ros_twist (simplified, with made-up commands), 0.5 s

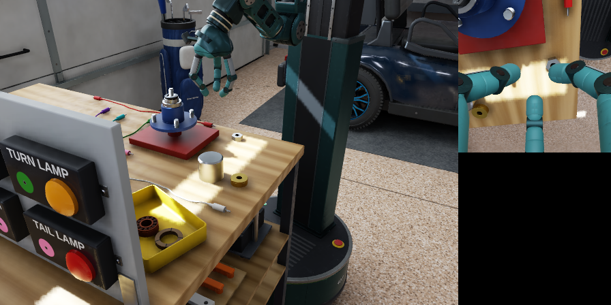R 409 2 986, 0 -1 -100, -92 39 0, 33, tips 0 -25 152, 22 12 151, -21 12 151. Base. Camera 1040 665 1308, -63 -61 -49, -70 72 0

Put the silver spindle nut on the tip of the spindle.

twist: {linear: {x: -0.076, y: 0.072, z: -0.160}, angular: {x: 0.00, y: -0.01, z: 0.47}}
gripper: {position: 0.040}
thumb: {thumb_x: 0.000, thumb_y: -0.022, thumb_z: 0.007}
index: {index_x: 0.028, index_y: 0.015, index_z: 0.012}
middle: {middle_x: -0.028, middle_y: 0.017, middle_z: 0.012}
cmd_vel: {linear: {x: 0.000, y: 0.000}, angular: {z: 0.000}}
